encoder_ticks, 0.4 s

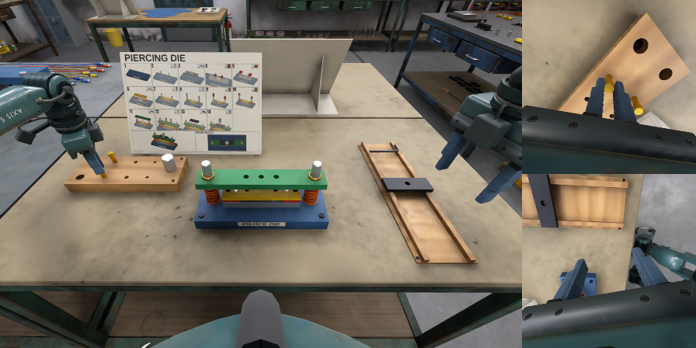R joints 104 72 -88 114 -79 103 -62, 389 -331 211, 0 0 -100, -96 -26 0, 68. L joints 82 46 -83 52 -95 88 -55, 578 426 69, 0 0 -100, 87 49 0, 14. Torso joints 365. Base. Head 0 43. Camera 112 0 479, 73 0 -68, 0 -100 0
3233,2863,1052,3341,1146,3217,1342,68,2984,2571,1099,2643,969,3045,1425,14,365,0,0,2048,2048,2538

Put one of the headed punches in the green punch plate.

3233,2864,1052,3341,1146,3217,1342,68,3051,2582,1104,2707,978,3118,1464,0,365,0,0,2048,2048,2538
